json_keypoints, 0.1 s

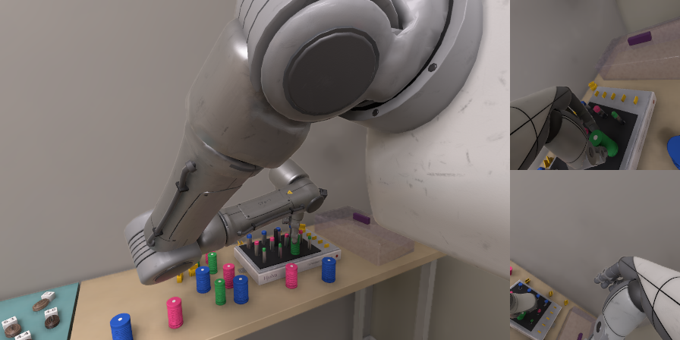R 485 -180 530, 0 0 -100, 100 0 0, 104, tips 9 -10 133, 25 112 135, 7 113 135, -11 113 131. L 544 -56 97, 0 0 -100, -82 58 0, 13, tips 15 -30 134, 16 -71 135, 7 -48 68, -11 -47 60. Base. Camera -109 379 466, 88 -42 -21, -43 -90 -2
{"right": {"points": [485.2, -180.3, 649.9, 423.1, -180.3, 530.0, 546.8, -180.3, 529.8], "thumb": [8.8, -10.0, 133.1], "index": [24.9, 112.2, 134.9], "middle": [6.5, 112.7, 135.3], "ring": [-11.4, 113.1, 131.3]}, "left": {"points": [543.9, -56.6, 217.0, 530.1, -46.6, 97.1, 557.3, -65.9, 97.0], "thumb": [15.2, -30.1, 134.3], "index": [16.4, -70.9, 135.3], "middle": [7.4, -48.3, 67.6], "ring": [-10.7, -46.9, 60.2]}, "base": [0.0, 0.0, 0.000]}

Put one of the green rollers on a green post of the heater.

{"right": {"points": [485.3, -180.1, 649.9, 423.2, -180.3, 530.0, 546.9, -180.3, 529.7]}, "left": {"points": [544.0, -56.3, 218.5, 527.1, -44.2, 98.5, 560.4, -67.7, 98.4], "thumb": [14.2, -23.1, 133.8], "index": [16.4, -77.4, 135.3], "middle": [7.4, -47.8, 71.1], "ring": [-10.7, -45.9, 62.7]}, "base": [0.0, 0.1, 0.000]}
